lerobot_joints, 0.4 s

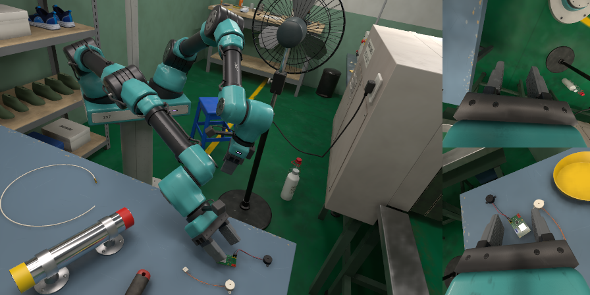R joints -11 82 32 14 14 142, 979 -14 49, 76 41 -50, 47 -88 0, 53. L joints -11 58 66 -7 66 -110, 744 113 102, -14 -21 -97, -81 59 -1, 44. Camera 1316 -299 630, -70 45 -55, 46 88 14
{"right_j1.pos": -11.1, "right_j2.pos": 81.9, "right_j3.pos": 31.9, "right_j4.pos": 13.8, "right_j5.pos": 14.3, "right_j6.pos": 141.7, "right_grip.pos": 56, "left_j1.pos": -11.5, "left_j2.pos": 57.5, "left_j3.pos": 66.4, "left_j4.pos": -6.8, "left_j5.pos": 65.9, "left_j6.pos": -110.1, "left_grip.pos": 46}

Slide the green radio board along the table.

{"right_j1.pos": -10.5, "right_j2.pos": 85.7, "right_j3.pos": 26.1, "right_j4.pos": 14.8, "right_j5.pos": 16.7, "right_j6.pos": 140.4, "right_grip.pos": 56, "left_j1.pos": -11.4, "left_j2.pos": 57.5, "left_j3.pos": 66.4, "left_j4.pos": -6.8, "left_j5.pos": 65.9, "left_j6.pos": -110.1, "left_grip.pos": 46}
